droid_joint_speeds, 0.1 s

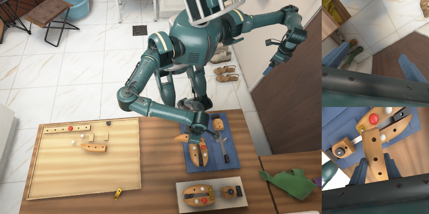R joints 100 51 -97 101 -84 89 -3, 466 -239 893, 0 0 -100, 80 -59 0, 37. L joints 109 79 -85 127 -72 107 -107, 318 322 981, -1 0 -100, -39 92 0, 110. Torso joints 296. Base. Camera 653 -509 1756, -41 21 -89, 43 90 2

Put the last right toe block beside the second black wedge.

[-0.12, -0.46, 0.13, -0.42, -0.03, 0.01, -1.68, 1.00, 0.00, 0.00, 0.00, 0.01, 0.00, 0.00, 0.01, 0.00, 0.000, 0.000, 0.000, 0.00]
